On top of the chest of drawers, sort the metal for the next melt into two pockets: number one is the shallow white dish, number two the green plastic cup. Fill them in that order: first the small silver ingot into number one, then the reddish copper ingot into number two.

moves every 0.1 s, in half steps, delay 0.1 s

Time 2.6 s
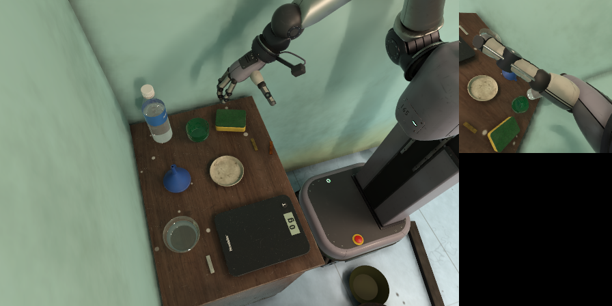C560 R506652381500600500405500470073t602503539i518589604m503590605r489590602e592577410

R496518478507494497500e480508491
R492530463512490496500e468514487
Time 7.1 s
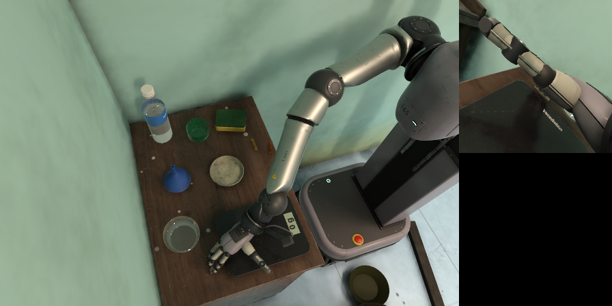C560 R499712295487595470416474453073t603504528i518589604m504591605r489590602e554646381

R504502544502502497500
R502500557503504495500
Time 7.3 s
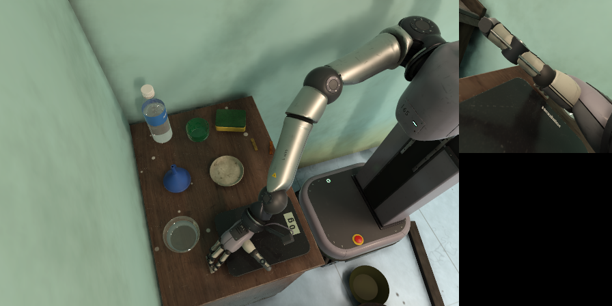C560 R499713297487595470416474453074t603504528i518589604m504592605r490590602e553645382

R498498567505508493500
R494498571503510492500
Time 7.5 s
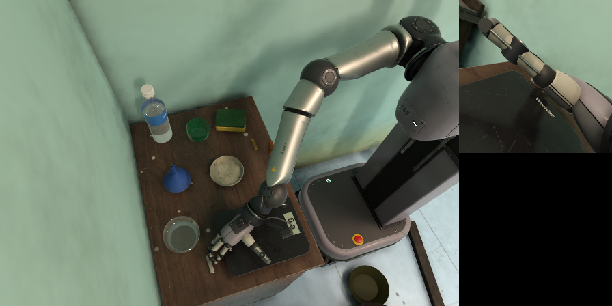C560 R499712302487595471415475454074t603504528i518589604m504592605r490590602e551643386

R490496571504510491500
R485494570504512491500
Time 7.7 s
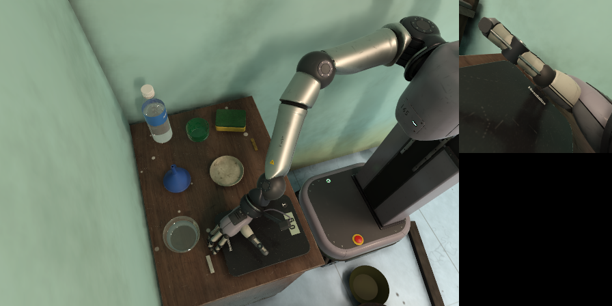C560 R498713308489595473413477456073t603504528i518589604m503590605r490590602e550641390

R484494569504512491500e486480549
R484492569504512491500e487480550
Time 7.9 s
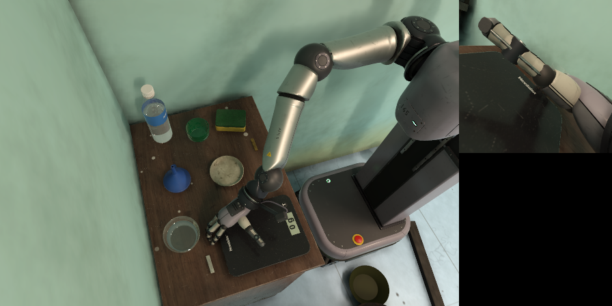C560 R497712313490596474411480459073t603504528i518589604m503590605r490590602e548639394

R484494569504512491500e490480546
R484492569506512492500e491480548
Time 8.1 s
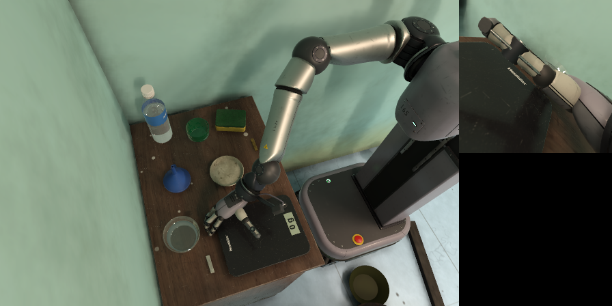C560 R496712319492597475409483462073t603504528i518589604m503590605r490590602e547637398

R488494567505510493500e492482546
R493494563503508495500
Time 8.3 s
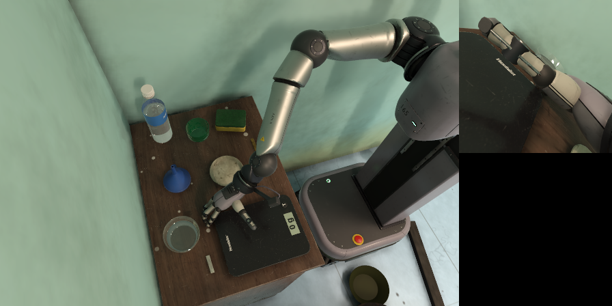C560 R494712325493597477408485465073t603504528i518589604m503590605r490590602e546636402

R498496555
R501498544502504497500
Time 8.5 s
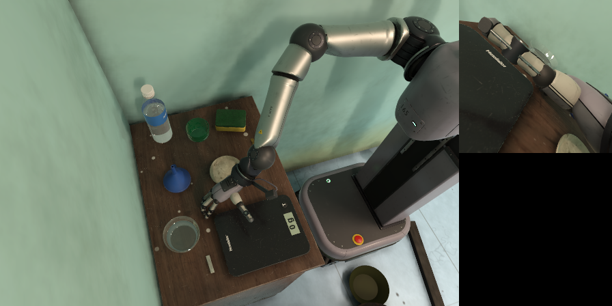C560 R493711330494597478407487467073t603504528i518589604m503590605r490590602e546634406

R501494527501502498500
R501488513
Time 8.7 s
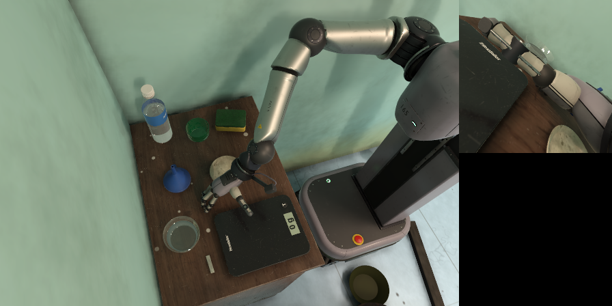C560 R493711333495597478406487467073t603504528i518589604m503590605r490590602e545633409

R497474505503504499500
R489460505507508497500
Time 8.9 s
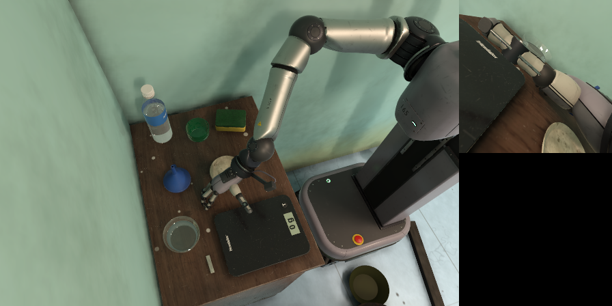C560 R493710334495597478406488468073t603504528i518589604m503590605r490590602e545632410

R474444506513518495500
R460440509518526491500
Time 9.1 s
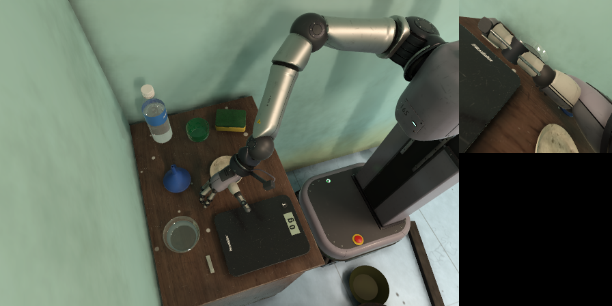C560 R493708335495598479406488469073t603504528i518589604m503590605r490590602e546631410

R457452502518526488500
R462472495513522485500
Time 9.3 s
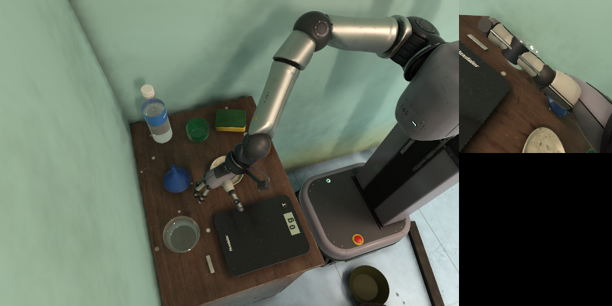C560 R488702336496599486403493477073t603504528i518589604m503590605r490590602e547628408

R476488493506514487500
hold
